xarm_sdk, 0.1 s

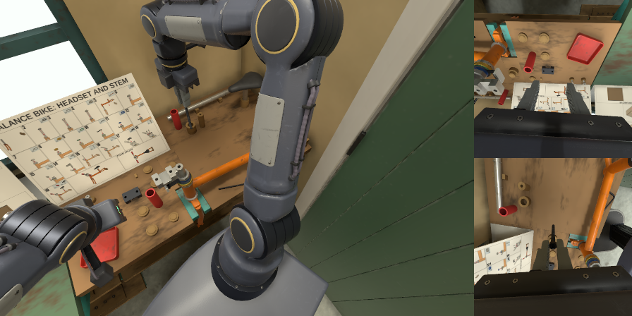R 445 -353 1056, 1 0 -100, -100 5 -1, 12. L 338 -3 1023, 40 -16 -91, 37 93 0, 45. Base. Camera 16 -56 1512, 34 -43 -84, -78 -62 0
right.set_servo_cartesian([445.2, -352.6, 1055.5, -179.4, -0.2, -92.6])
right.set_gripper_position(92)
left.set_servo_cartesian([337.9, -2.9, 1022.8, -180.0, 25.2, 158.5])
left.set_gripper_position(350)
base.move(0.0, 0.0, 0.0)

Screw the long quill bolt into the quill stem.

right.set_servo_cartesian([414.8, -311.2, 1081.3, -179.8, 0.0, -92.7])
right.set_gripper_position(0)
left.set_servo_cartesian([337.8, -3.0, 1022.9, -180.0, 25.2, 158.5])
base.move(-0.1, 0.1, 0.0)
